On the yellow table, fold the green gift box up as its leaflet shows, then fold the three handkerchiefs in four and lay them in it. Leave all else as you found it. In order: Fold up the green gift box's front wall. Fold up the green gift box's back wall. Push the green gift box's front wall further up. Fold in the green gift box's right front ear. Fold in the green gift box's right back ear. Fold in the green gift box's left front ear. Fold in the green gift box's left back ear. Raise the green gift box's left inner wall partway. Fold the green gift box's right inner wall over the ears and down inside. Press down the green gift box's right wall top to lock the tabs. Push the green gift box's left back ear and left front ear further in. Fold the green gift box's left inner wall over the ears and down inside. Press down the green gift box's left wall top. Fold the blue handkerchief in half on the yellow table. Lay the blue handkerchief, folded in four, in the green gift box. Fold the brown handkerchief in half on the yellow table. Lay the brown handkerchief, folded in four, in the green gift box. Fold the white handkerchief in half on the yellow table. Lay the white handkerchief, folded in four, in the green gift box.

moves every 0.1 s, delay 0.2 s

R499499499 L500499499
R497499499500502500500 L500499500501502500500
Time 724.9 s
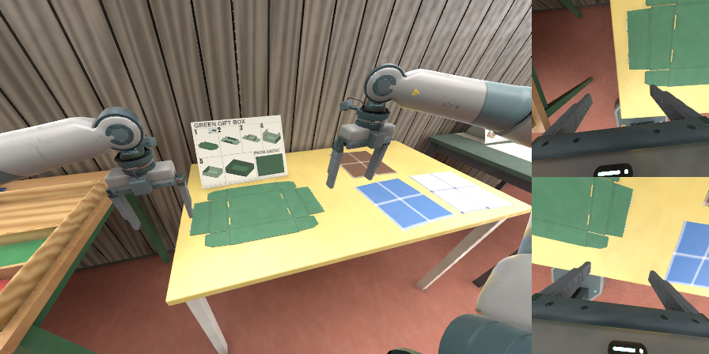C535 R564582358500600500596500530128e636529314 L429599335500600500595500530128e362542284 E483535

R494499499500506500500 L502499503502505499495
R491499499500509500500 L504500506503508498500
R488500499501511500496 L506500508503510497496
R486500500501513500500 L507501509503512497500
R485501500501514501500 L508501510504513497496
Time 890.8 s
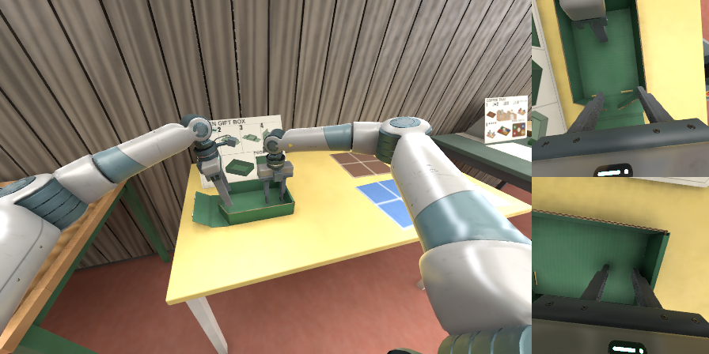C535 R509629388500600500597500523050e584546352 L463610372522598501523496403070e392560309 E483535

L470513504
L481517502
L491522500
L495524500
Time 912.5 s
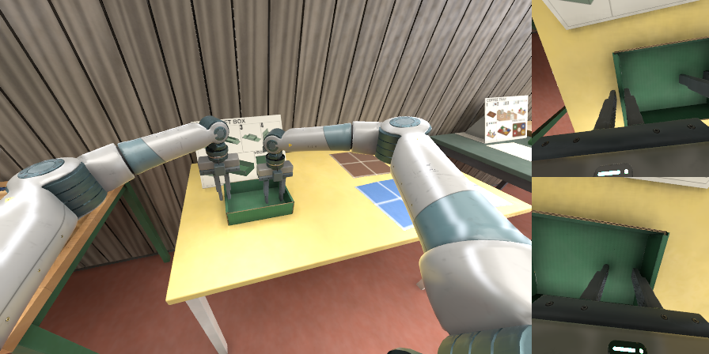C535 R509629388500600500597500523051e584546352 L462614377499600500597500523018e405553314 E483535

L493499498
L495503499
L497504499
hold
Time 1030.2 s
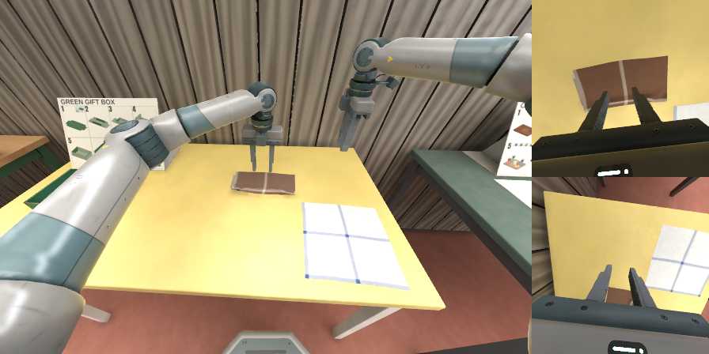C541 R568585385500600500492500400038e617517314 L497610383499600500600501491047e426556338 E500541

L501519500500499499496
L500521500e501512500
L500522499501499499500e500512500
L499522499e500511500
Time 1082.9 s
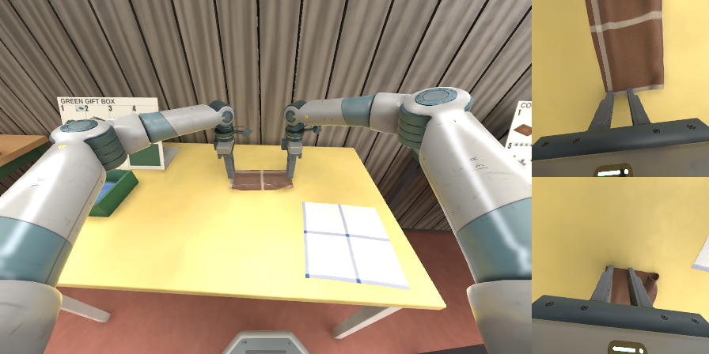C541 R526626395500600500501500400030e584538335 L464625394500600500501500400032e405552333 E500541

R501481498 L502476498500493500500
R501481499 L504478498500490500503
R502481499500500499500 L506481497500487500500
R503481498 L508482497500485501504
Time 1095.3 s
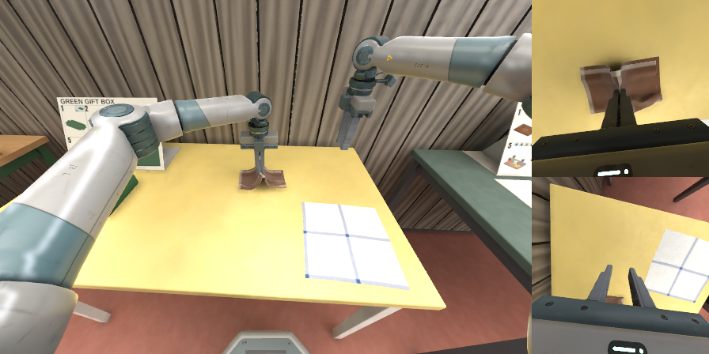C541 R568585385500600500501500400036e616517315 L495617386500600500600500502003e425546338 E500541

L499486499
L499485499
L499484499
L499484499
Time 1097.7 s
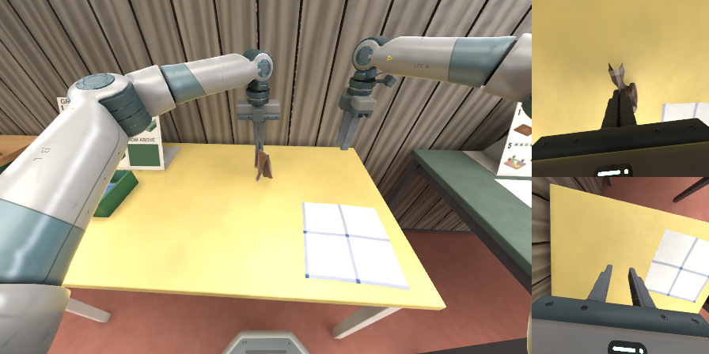C541 R568585385500600500501500400036e616517315 L495591386500600500600500501003e426532336 E500541

hold
hold
hold
hold
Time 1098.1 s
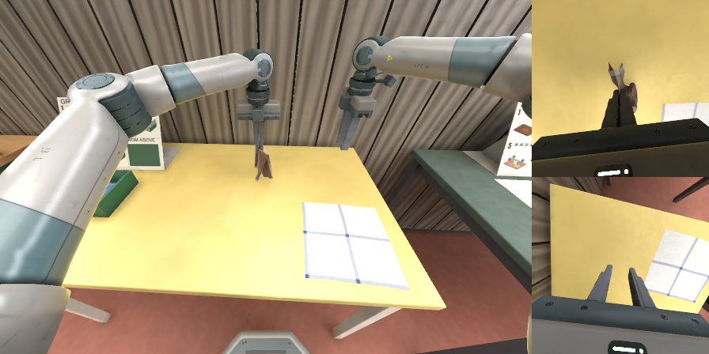C541 R568585385500600500501500400036e616517315 L495591386500600500600500501003e426532336 E500541

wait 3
L496496498
L493492497500501500500
L490488496
L488487495e493491497
L487486495e494492498
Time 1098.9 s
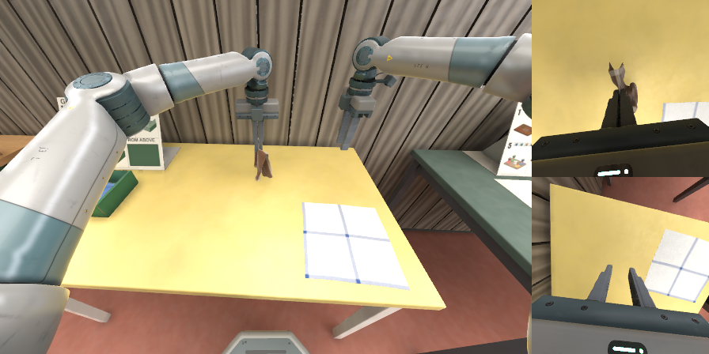C541 R568585385500600500501500400036e616517314 L493589386500600500600500501003e425531335 E500541

L487486495e492492497
L486485495
L485485494
L484486494499501500500
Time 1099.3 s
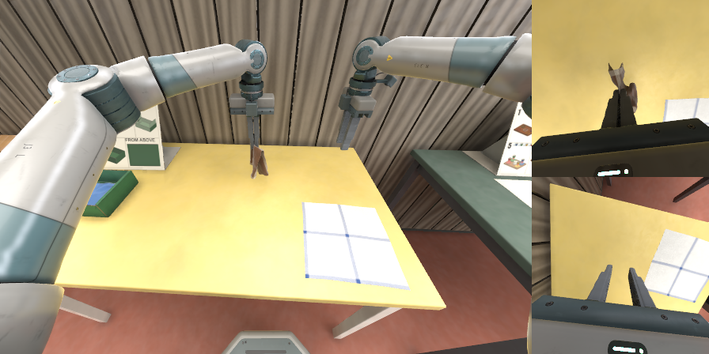C541 R568585385500600500501500400036e616517315 L489585385500600500600500501003e421528334 E500541

L483487494
L481488495
L481489495
L480491494
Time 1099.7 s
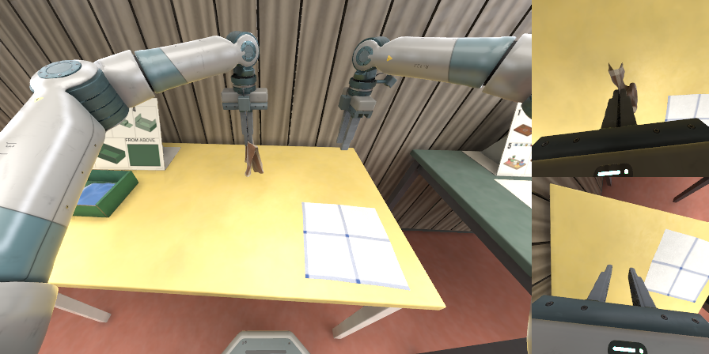C541 R568585385500600500501500400036e616517315 L484581383500600500600500500003e417526333 E500541

L479492494500501501500
L478493494
L477494494
L477494494
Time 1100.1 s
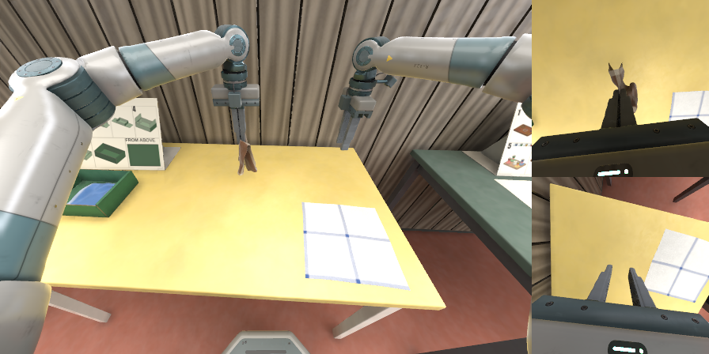C541 R568585385500600500501500400036e616517315 L478579382500600500600500499003e411525331 E500541

L477494494
L476493494500501500500e483498493
L476494493e482497492
L475494493
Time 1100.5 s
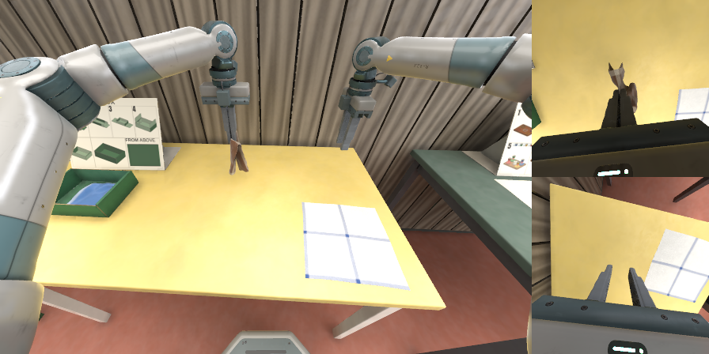C541 R568585385500600500501500400036e617517315 L471577380500600500600500499003e405525329 E500541

L475494493
L474494494
L474494494500501500500
L474495494
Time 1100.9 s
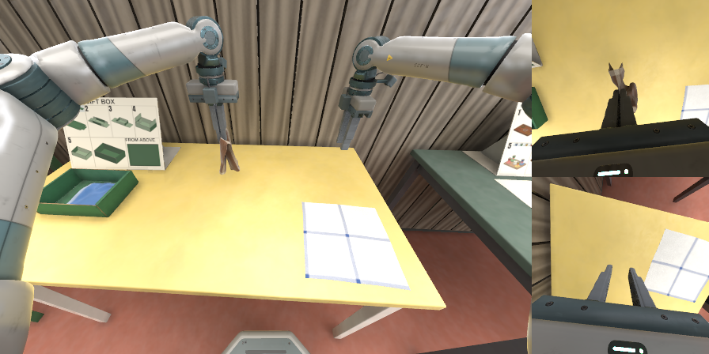C541 R568585385500600500501500400036e616517315 L463575379500600500600500498003e398524326 E500541

L474495494
L473495494
L473495494
L473495494499501500500
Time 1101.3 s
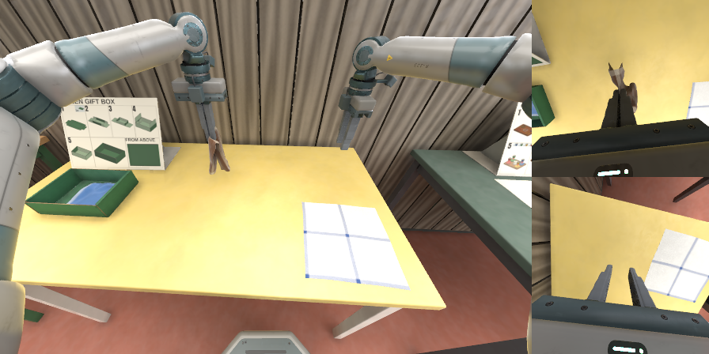C541 R568585385500600500501500400036e617517315 L454574377500600500600500497003e391524323 E500541

L473496494
L473496494
L473496494500501500500e482500488
L473496494
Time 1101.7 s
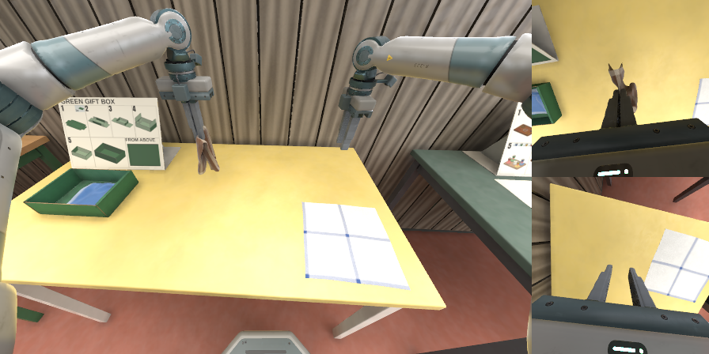C541 R568585385500600500501500400036e617517315 L446573376500600499600500496003e385525319 E500541

L473496494
L473497495
L473497495
L474497495
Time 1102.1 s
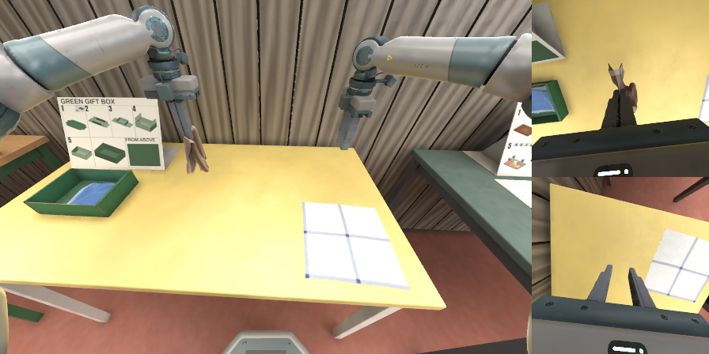C541 R568585385500600500501500400036e617517315 L437572374500600500600500495003e379525315 E500541

L475497495500501500500
L475498495
L476498495
L476498496
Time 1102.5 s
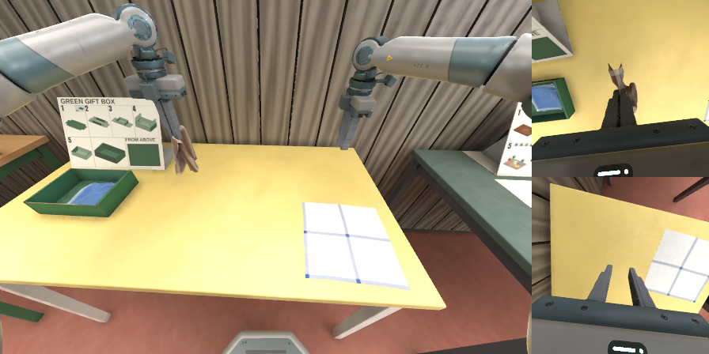C541 R568585385500600500501500400036e617517315 L429571373500600500600500495003e374526312 E500541

L477498496
L478498496e490500491
L479499496e490496489
L480499496500501501500e492493489
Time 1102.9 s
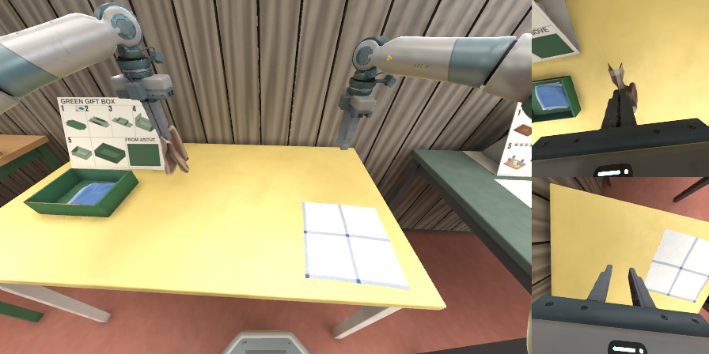C541 R568585385500600500501500400036e617517315 L421571372500600499600500495003e370527308 E500541

L481499496e492494489
L482498497e493496491
L484499497
L489499498
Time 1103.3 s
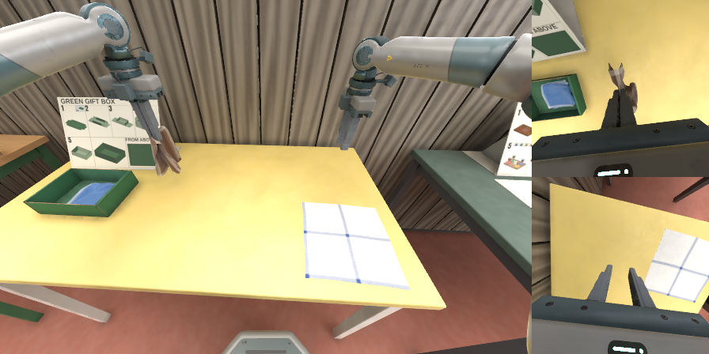C541 R568585385500600500501500400036e617517315 L415571371500600499600500494003e367525304 E500541

L494499498
hold
hold
hold
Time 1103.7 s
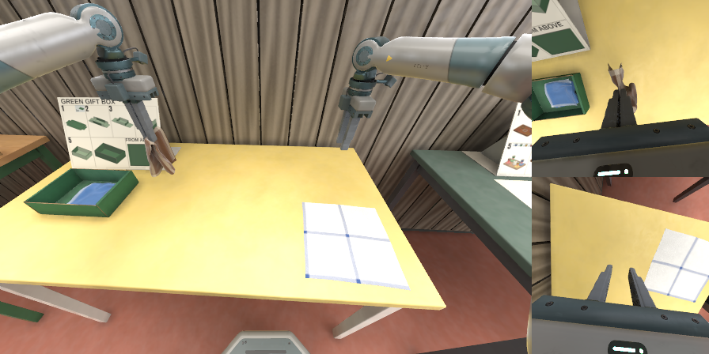C541 R568585385500600500501500400036e617517315 L412571371499600499600500494003e366525303 E500541

hold
hold
L501499499
hold
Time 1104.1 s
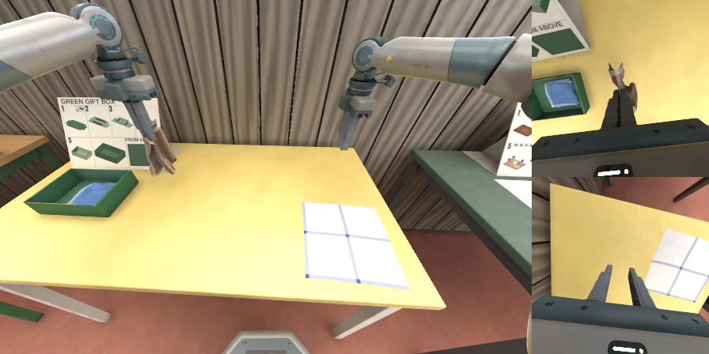C541 R568585385500600500501500400036e617517315 L412571371499600499600501494003e366525303 E500541

hold
hold
hold
hold
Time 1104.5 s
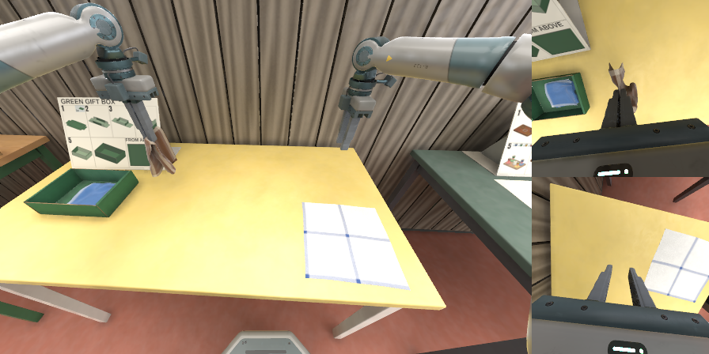C541 R568585385500600500501500400036e617517315 L412571371499600499600501494003e366525303 E500541

hold
B500505500
B499514500
L499499499501500499500 B498525500
B498535501
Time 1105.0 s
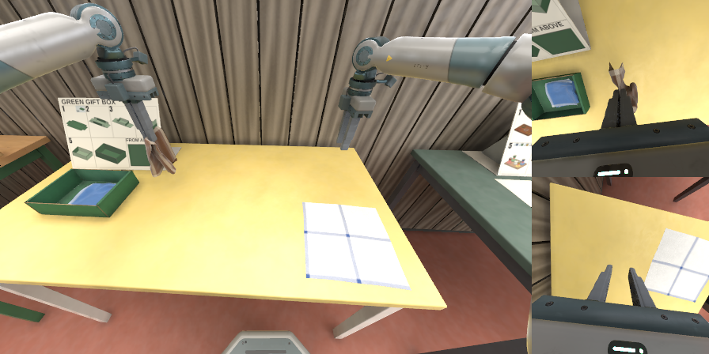C541 R568585385500600500501500400036e615517315 L412571371499600499600501494003e364525303 E500541

L496500498 B497544501
B497552501
B496558501
B496562502
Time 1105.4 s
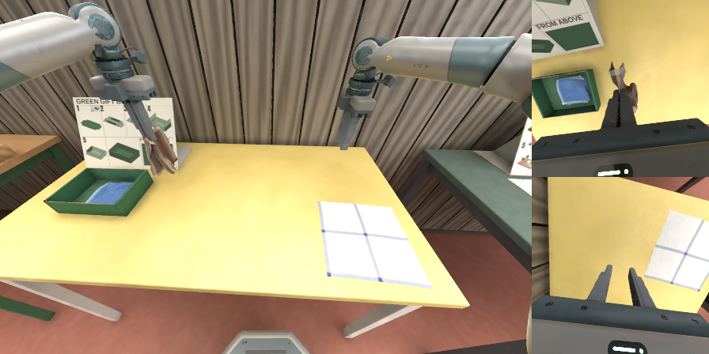C541 R568585385500600500501500400036e616517315 L412571371500600500600500494003e365525303 E500541

B496565502
B496568501
B495568501
B495566502
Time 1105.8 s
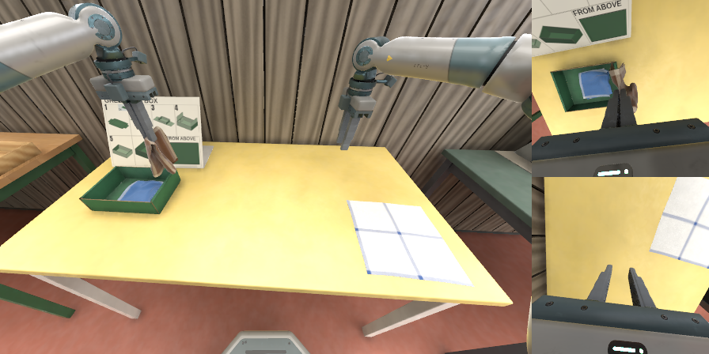C541 R568585385500600500501500400036e617517315 L412571371500600500600500494003e365525303 E500541

B496563502
B496559501
B497553501
B497545501
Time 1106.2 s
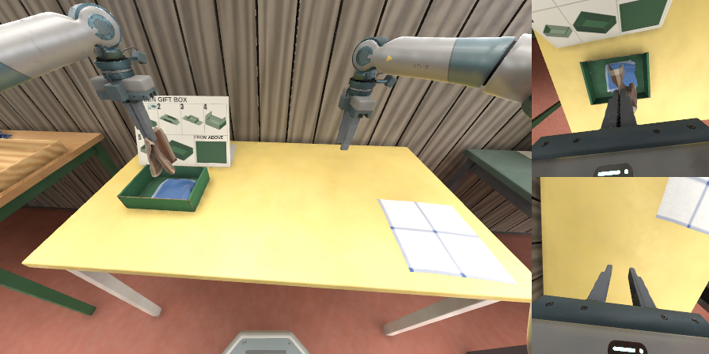C541 R568585385501600500501500400036e617517315 L412571371500600500600500494003e366525303 E500541

B498536501
B498527501
B499517500
hold
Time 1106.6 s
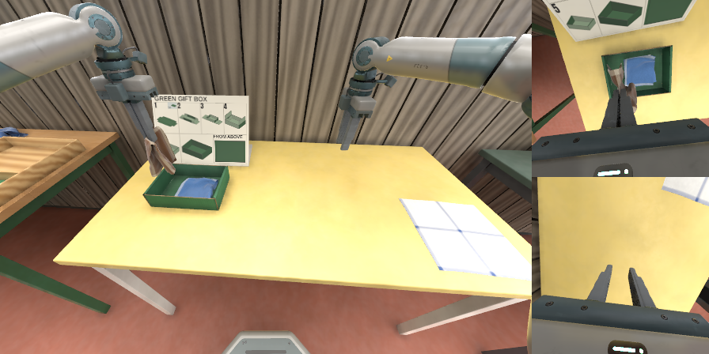C541 R569585385501600500501500400036e618517315 L412571371500600500600500494003e366525303 E500541

hold
hold
B500501500
hold
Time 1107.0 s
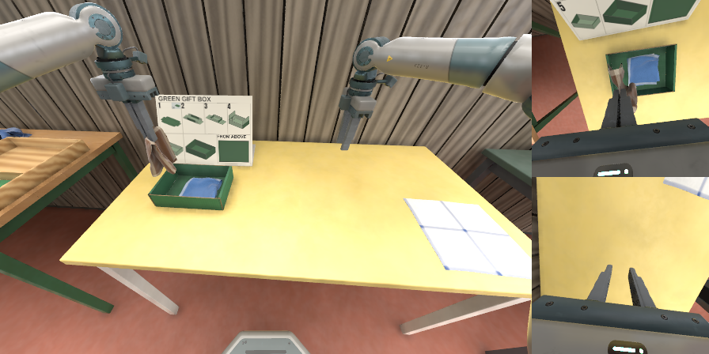C541 R568585386500600500501500400036e616517315 L412571371500600500600500494003e365525303 E500541

hold
hold
hold
hold
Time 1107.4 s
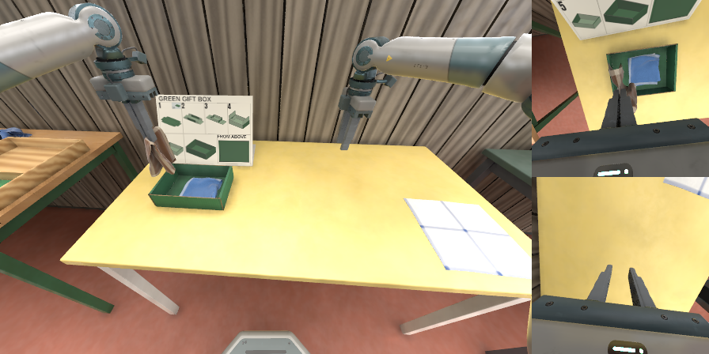C541 R568585385500600500501500400036e617517315 L412571371500600500600500494003e365525303 E500541

hold
hold
hold
hold
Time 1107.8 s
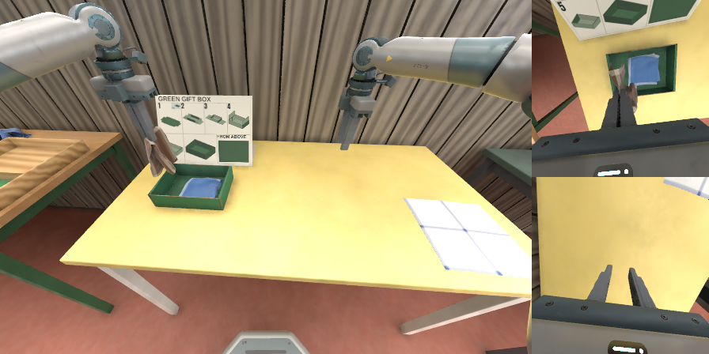C541 R568585385500600500501500400036e617517315 L412571371500600500600500494003e365525303 E500541

hold
hold
hold
hold
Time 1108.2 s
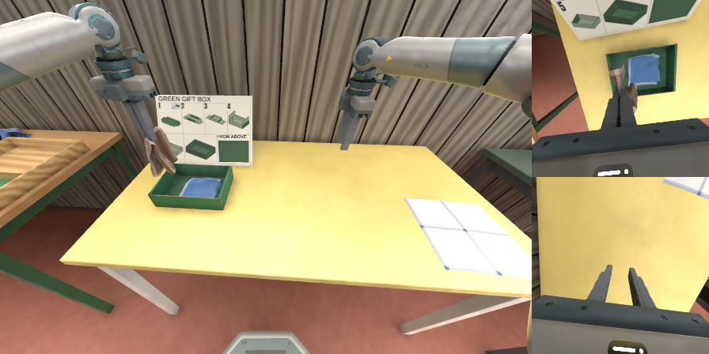C541 R568585385500600500501500400036e617517315 L412571371500600500600500494003e365525303 E500541

hold
hold
hold
hold
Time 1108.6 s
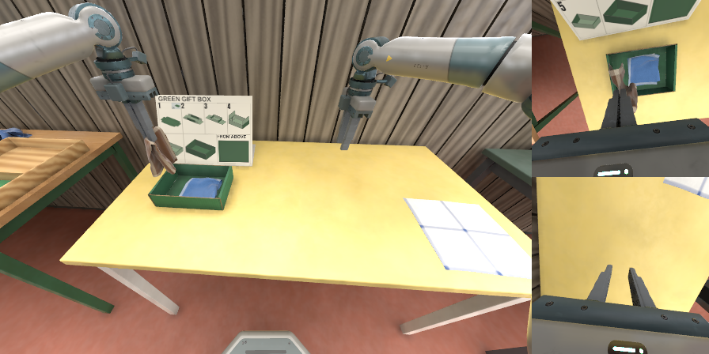C541 R568585385500600500501500400036e617517315 L412571371500600500600500494003e365525303 E500541

hold
L501499499
L504499499
L508499499
L512499499
L513499499
L514499499
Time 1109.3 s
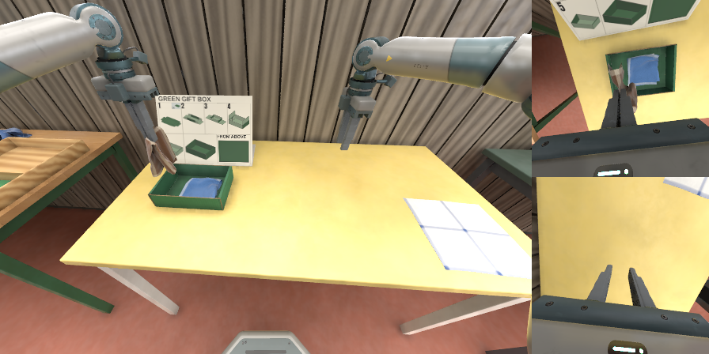C541 R568585385500600500501500400036e617517315 L413571371500600500600500494003e366525304 E500541

L515499498
L516499498
L517499499
L517500499
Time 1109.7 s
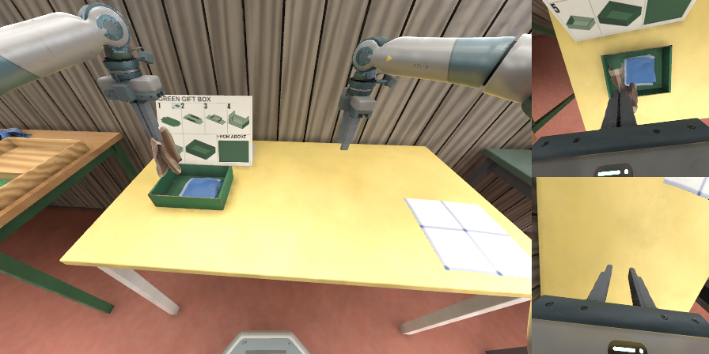C541 R568585385500600500501500400036e617517315 L418571371500600500600500494003e368525305 E500541

L517500499
L517500499500501500500
L518500499
L519500499
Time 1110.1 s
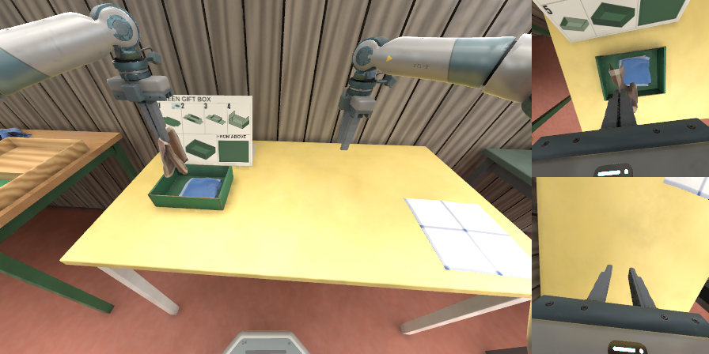C541 R568585385500600500501500400036e617517315 L423571371500600500600500494003e370524307 E500541

L519501499
L519501499
L519501499e511497508
L518501499e511497508
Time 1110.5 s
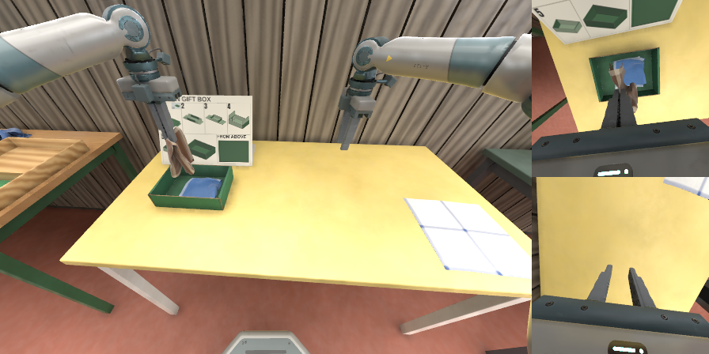C541 R568585385500600500501500400036e617517315 L429572371500600500600500493003e373524310 E500541

L518501498e511497508
L519503498
L519505498
L519508498
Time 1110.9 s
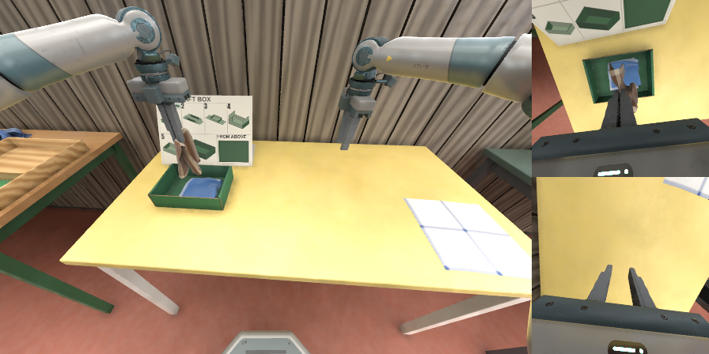C541 R568585385500600500501500400036e617517315 L435573371500600500600500493003e376523312 E500541

L519510498
L518512498
L517514498
L513516498
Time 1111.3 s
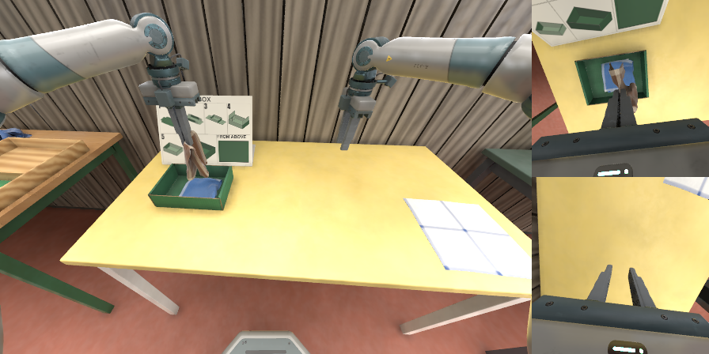C541 R568585385500600500501500400036e617517315 L441576371500600500600500493003e379524315 E500541

L511517498
L508518498
L506519498
L506520498500500499500
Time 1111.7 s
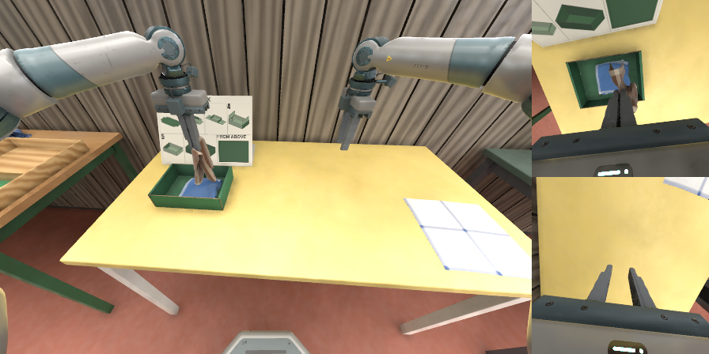C541 R568585385500600500501500400036e617517315 L445581370500600500600500493003e381526317 E500541

L505521498500500498500e500510503
L505520498500500497500
L505520499500500496500
L504518499500500495500
